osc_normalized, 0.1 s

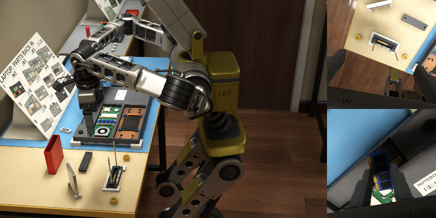R 426 -165 79, 0 -1 -100, -62 -79 0, 29. L 380 302 270, 0 0 -100, 0 -100 0, 110. Base. Camera 206 1460 1054, -3 -83 -55, -100 6 -3

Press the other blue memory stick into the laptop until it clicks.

[-0.077, 0.127, -0.007, 0.004, -0.003, 0.182, 1.00, 0.000, 0.000, 0.000, 0.000, 0.000, 0.000, -1.00, 0.000, 0.000, 0.000]
